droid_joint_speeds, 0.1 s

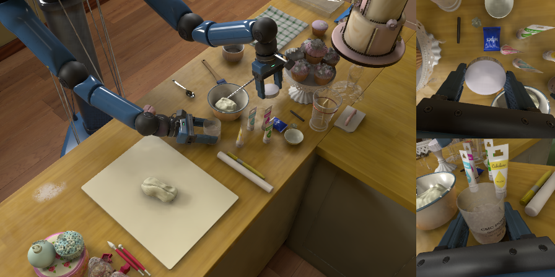R joints -26 45 44 66 -43 108, 708 241 946, 39 87 -29, 91 -41 -1, 57. L joints 21 60 60 0 -107 164, 709 463 1039, 21 8 -97, 11 -99 -6, 64. Torso joints 616. Camera 1437 -197 1995, -53 31 -79, 49 87 1

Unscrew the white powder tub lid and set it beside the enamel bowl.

[0.00, -0.01, 0.01, -0.01, 0.00, 0.01, 0.49, 0.01, 0.14, -0.94, -0.02, 0.26, 0.10, 0.42, 0.000]
